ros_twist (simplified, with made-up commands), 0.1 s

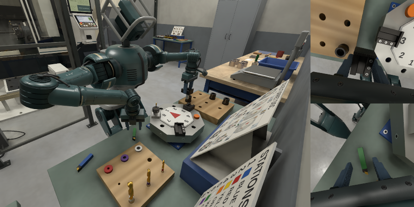R 265 -194 856, -15 17 -97, 75 66 0, 52. L 362 197 962, 0 1 -100, -13 -99 -1, 46. Base. Camera 687 -593 1350, -51 69 -51, 79 61 4

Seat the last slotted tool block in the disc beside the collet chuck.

right_twist: {linear: {x: 0.000, y: 0.000, z: 0.000}, angular: {x: 0.00, y: 0.00, z: 0.00}}
right_gripper: {position: 0.052}
left_twist: {linear: {x: -0.092, y: -0.259, z: -0.005}, angular: {x: 0.00, y: 0.00, z: 0.00}}
left_gripper: {position: 0.036}
cmd_vel: {linear: {x: 0.000, y: 0.000}, angular: {z: 0.00}}
